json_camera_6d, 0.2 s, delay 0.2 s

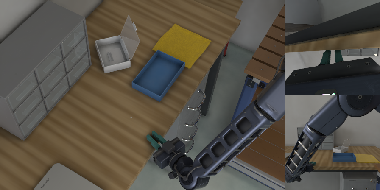R 35 151 1512, -61 -54 58, -79 50 -36, 14. Camera 1337, 1 -57 -82
{"arm": {"position": [0.035, 0.151, 1.512], "rotation": [0.095, 0.672, 0.735, -0.787, 0.503, -0.358], "gripper": 0.014}}

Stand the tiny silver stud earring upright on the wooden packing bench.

{"arm": {"position": [0.032, 0.138, 1.498], "rotation": [0.119, 0.705, 0.699, -0.809, 0.478, -0.344], "gripper": 0.014}}
